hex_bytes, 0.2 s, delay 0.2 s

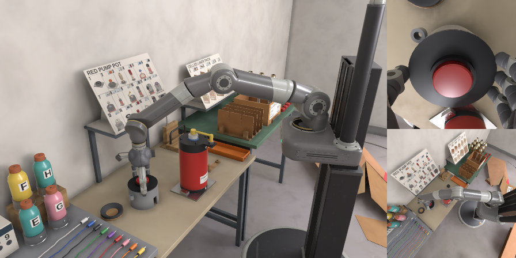R -237 820 1200, 0 100 1, -22 -1 98, 130, tips 0 -76 176, 30 72 179, 0 78 178, -30 72 179. Base. Camera 930, 0 42 91, 100 1 0

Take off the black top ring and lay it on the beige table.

7C67B56898008008003E0800800800800800800800800800800800800800800800
